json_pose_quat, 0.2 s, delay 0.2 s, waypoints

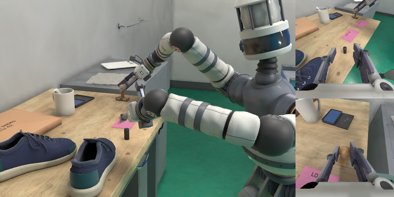R 395 -533 964, 69 -29 -66, -39 -92 0, 29. L 495 -64 1006, 1 -87 -50, -100 0 0, 50. Camera 764 806 1376, -33 -89 -32, -94 34 0
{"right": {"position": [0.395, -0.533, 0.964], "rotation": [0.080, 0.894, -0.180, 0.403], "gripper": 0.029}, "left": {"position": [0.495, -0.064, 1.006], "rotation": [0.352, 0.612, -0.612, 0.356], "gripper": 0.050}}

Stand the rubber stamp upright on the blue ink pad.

{"right": {"position": [0.406, -0.533, 0.993], "rotation": [0.077, 0.895, -0.173, 0.403], "gripper": 0.019}, "left": {"rotation": [0.349, 0.612, -0.614, 0.356]}}
